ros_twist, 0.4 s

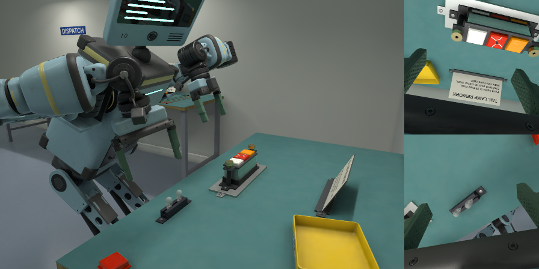R 383 -433 192, 21 12 -97, -67 -70 -23, 110. L 432 -78 234, 40 -10 -91, 26 97 1, 110. Base. Camera 668 -997 442, -28 92 -28, 96 29 0

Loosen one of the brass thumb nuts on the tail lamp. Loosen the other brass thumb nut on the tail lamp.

right_twist: {linear: {x: 0.055, y: 0.126, z: -0.027}, angular: {x: 0.15, y: 0.26, z: -0.06}}
right_gripper: {position: 0.110}
left_twist: {linear: {x: 0.000, y: 0.000, z: 0.000}, angular: {x: 0.00, y: 0.00, z: 0.00}}
left_gripper: {position: 0.110}
cmd_vel: {linear: {x: 0.000, y: 0.000}, angular: {z: 0.000}}
